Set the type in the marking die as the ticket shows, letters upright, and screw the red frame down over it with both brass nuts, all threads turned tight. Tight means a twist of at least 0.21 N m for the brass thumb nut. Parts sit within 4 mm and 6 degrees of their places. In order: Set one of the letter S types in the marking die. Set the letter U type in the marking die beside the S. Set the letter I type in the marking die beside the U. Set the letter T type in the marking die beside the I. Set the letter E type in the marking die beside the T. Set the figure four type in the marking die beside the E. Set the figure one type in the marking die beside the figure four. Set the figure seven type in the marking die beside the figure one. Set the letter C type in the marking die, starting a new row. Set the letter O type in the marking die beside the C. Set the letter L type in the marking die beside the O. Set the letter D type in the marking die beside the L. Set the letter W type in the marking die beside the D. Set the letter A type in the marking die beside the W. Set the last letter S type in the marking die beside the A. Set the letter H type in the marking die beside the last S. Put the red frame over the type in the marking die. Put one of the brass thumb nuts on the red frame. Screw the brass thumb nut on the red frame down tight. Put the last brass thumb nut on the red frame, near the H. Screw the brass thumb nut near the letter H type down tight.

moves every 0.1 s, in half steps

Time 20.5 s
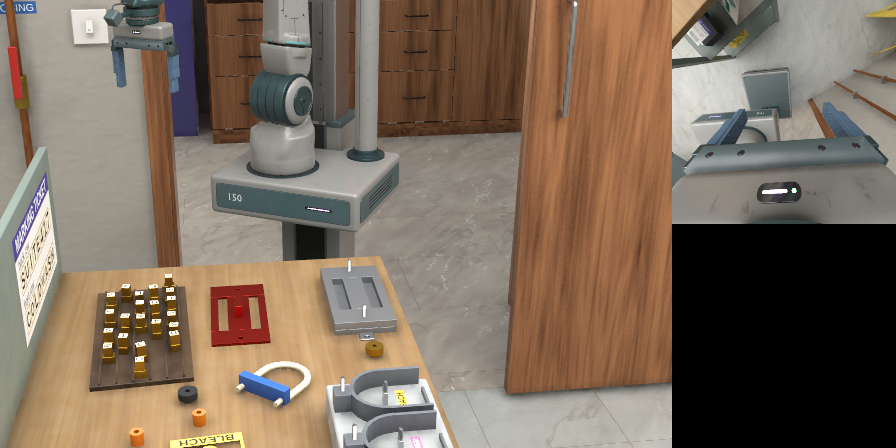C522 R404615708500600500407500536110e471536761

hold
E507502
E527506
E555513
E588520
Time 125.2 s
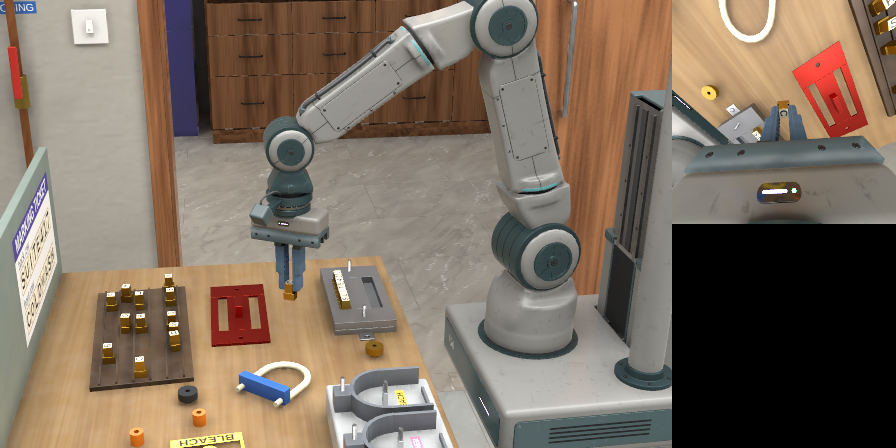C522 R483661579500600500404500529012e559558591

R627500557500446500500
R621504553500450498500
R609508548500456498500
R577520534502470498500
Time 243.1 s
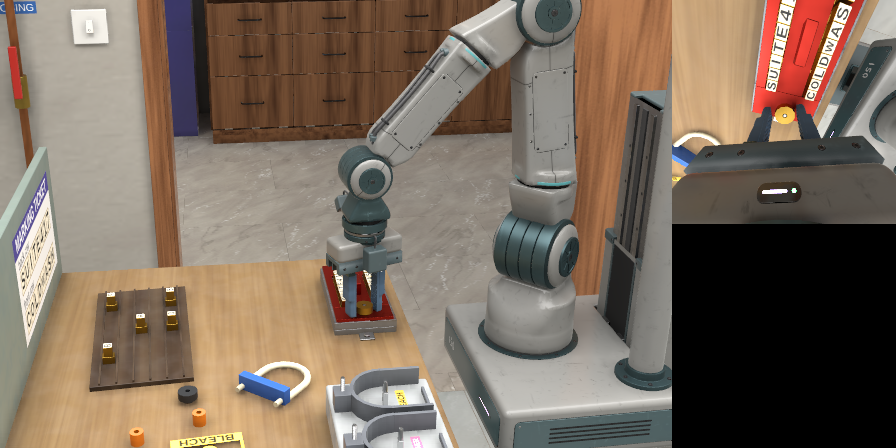C522 R509673581500600500589500545035e572556597

hold
hold
hold
hold
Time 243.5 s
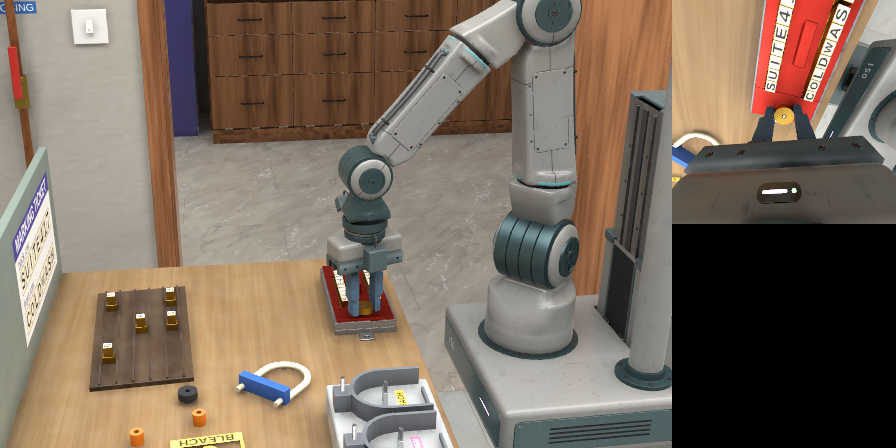C522 R509673581500600500589500545027e572556598

hold
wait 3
R498500498500544500500
R498500498502588500500
R498500498502610500500
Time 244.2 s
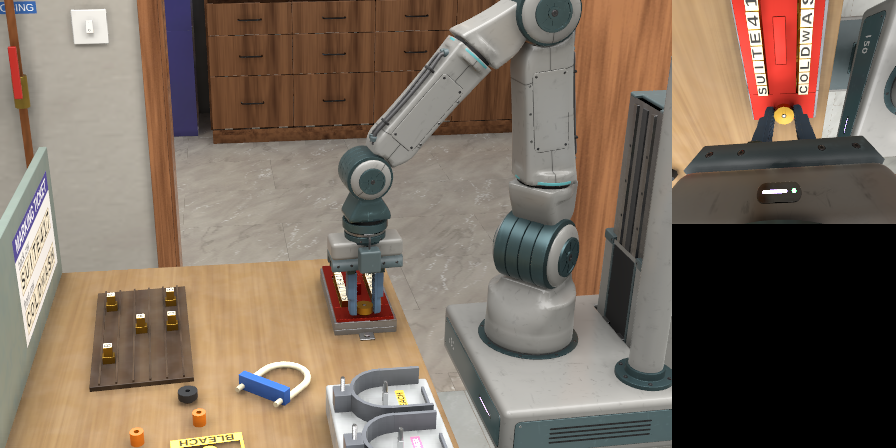C522 R509673581500600500600500509027e572556597

R498500500500606502500
R498500500500570502500
R498498500500530500500
hold
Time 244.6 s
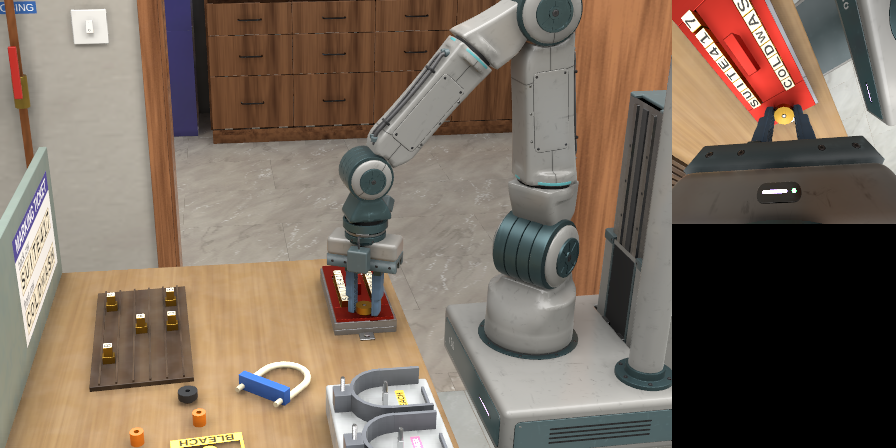C522 R509673581500600500595500470028e572556597

hold
R498500500500502500510
R498500500500502500508
hold
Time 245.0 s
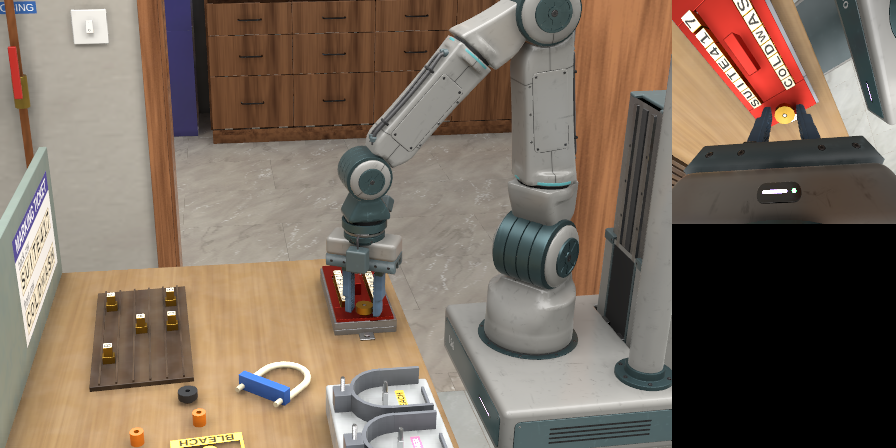C522 R508673581500600500595500469035e572556597

hold
R500496500
R500476500
R500454498500498500500e529500543
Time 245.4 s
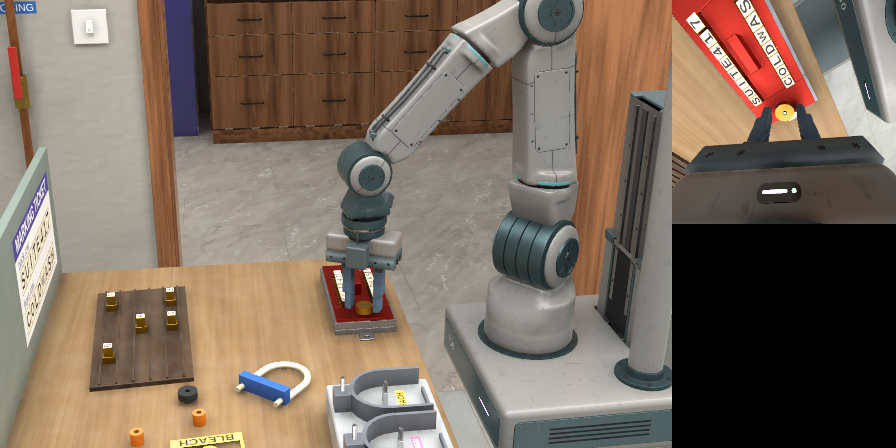C522 R508670581500600500595500469035e573556598

R498430492500494500500e537502553
R494418478500484500500
R487422450500466500500
R484440420500446500500
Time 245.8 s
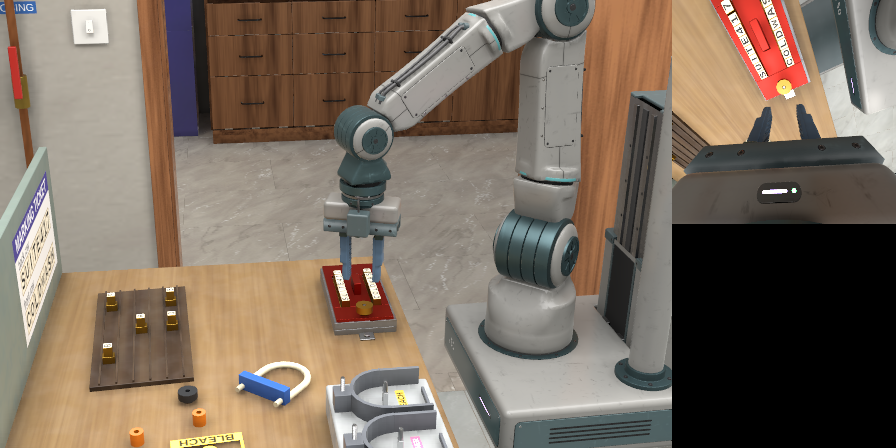C522 R507656576500600500598500480035e579557606

R478466391500428500500
R475486377500418500500
R473498371500414498500
R473502371500412498500
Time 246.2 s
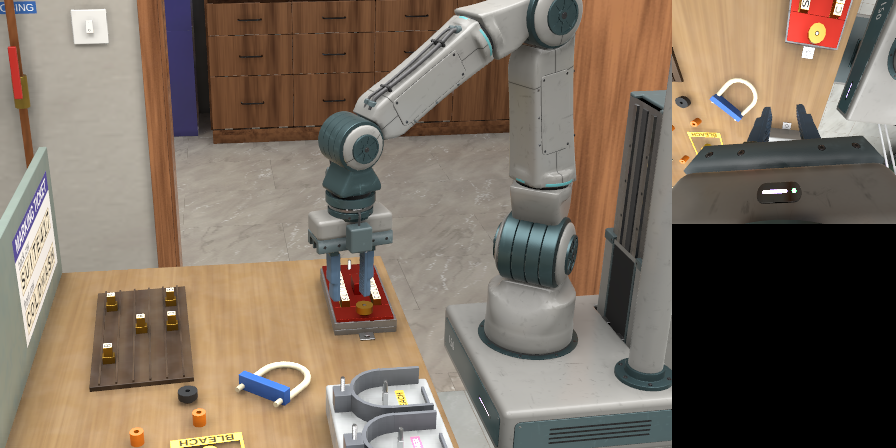C522 R503652553500600501594500535035e571557593

R473502371498412500500
R473500373498412500500
R473500371498412500500
R473502371498412500500
